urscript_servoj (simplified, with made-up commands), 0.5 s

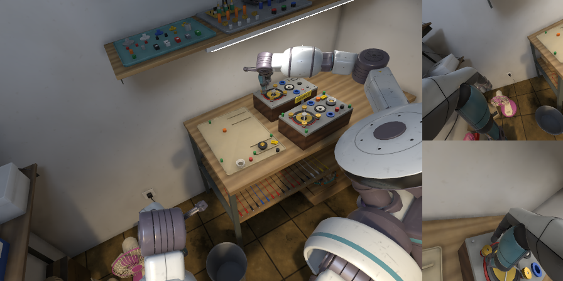R joints 144 53 -106 84 64 -91 93, 874 -481 141, 0 0 -100, 44 -90 0, 17, tips 19 31 153, 23 83 155, 9 54 93. L joints 39 82 40 129 88 -99 34, 512 455 294, 0 0 -100, -100 0 0, 119, tips 21 14 152, 30 -130 154, 6 -130 154. Torso joints 269. Base. Camera 130 503 944, 59 -42 -69, -69 -71 -16
right: servoj([2.5144, 0.9302, -1.8444, 1.4724, 1.1104, -1.5961, 1.6260])
right: rq_move(219)
right: set_thumb([0.019, 0.031, 0.153])
right: set_index([0.023, 0.083, 0.155])
right: set_middle([0.009, 0.054, 0.093])
left: servoj([0.6879, 1.4232, 0.7039, 2.2477, 1.5381, -1.7254, 0.5848])
left: rq_move(0)
left: set_thumb([0.021, 0.014, 0.152])
left: set_index([0.030, -0.130, 0.154])
left: set_middle([0.006, -0.130, 0.154])
set_torso([0.269])
set_base([0.000, 0.000, 0.0000])

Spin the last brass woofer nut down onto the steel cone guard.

right: servoj([2.5200, 0.9438, -1.8501, 1.5390, 1.1095, -1.6194, 1.6724])
right: rq_move(223)
right: set_thumb([0.022, 0.033, 0.153])
right: set_index([0.022, 0.083, 0.154])
left: servoj([0.6849, 1.4190, 0.7019, 2.2510, 1.5339, -1.7255, 0.5850])
set_torso([0.272])
set_base([0.000, 0.000, 0.0001])
